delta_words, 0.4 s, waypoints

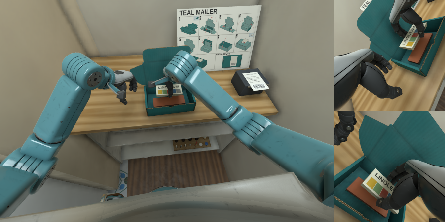R 9 450 413, 0 100 1, -14 -1 99, 49, tips 15 13 125, 21 76 126, 4 76 126. L -147 422 354, 0 100 0, -32 0 -95, 52, tips 15 -13 125, 21 -80 125, 4 -80 125. Base. Head -8 57. Camera 1395, 0 83 55, 100 0 0

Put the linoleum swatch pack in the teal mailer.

R right 1 down 24 near 1 tipaway 0 close 14t502531494i500481496m500489497 L right 0 open 1t500500500i500500500m500500500 B500500500 E501500
